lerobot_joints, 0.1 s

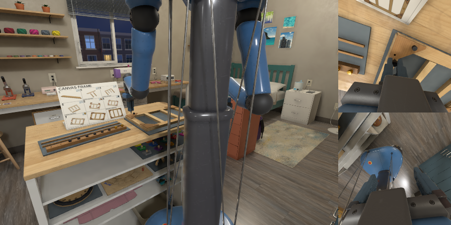R joints -4 -32 138 0 -107 4, 235 -205 115, 0 0 -100, 0 -100 0, 94. L joints 16 21 81 0 -102 27, 543 348 89, 0 0 -100, 68 -74 0, 13. Torso joints 747. Base. Camera -722 209 472, 94 -11 -31, -11 -99 -1
{"right_j1.pos": -3.9, "right_j2.pos": -31.8, "right_j3.pos": 138.3, "right_j4.pos": 0.0, "right_j5.pos": -106.5, "right_j6.pos": 4.1, "right_grip.pos": 100, "left_j1.pos": 15.9, "left_j2.pos": 20.9, "left_j3.pos": 80.6, "left_j4.pos": -0.2, "left_j5.pos": -101.7, "left_j6.pos": 26.5, "left_grip.pos": 14, "t1.pos": 747.3, "forward.pos": 0.0, "left.pos": 0.0, "turn_left.pos": 0.0}

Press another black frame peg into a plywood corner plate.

{"right_j1.pos": -4.0, "right_j2.pos": -31.8, "right_j3.pos": 138.3, "right_j4.pos": 0.0, "right_j5.pos": -106.5, "right_j6.pos": 4.2, "right_grip.pos": 99, "left_j1.pos": 16.0, "left_j2.pos": 20.7, "left_j3.pos": 77.5, "left_j4.pos": -0.2, "left_j5.pos": -98.3, "left_j6.pos": 26.4, "left_grip.pos": 0, "t1.pos": 747.3, "forward.pos": 0.1, "left.pos": -0.1, "turn_left.pos": 0.0}
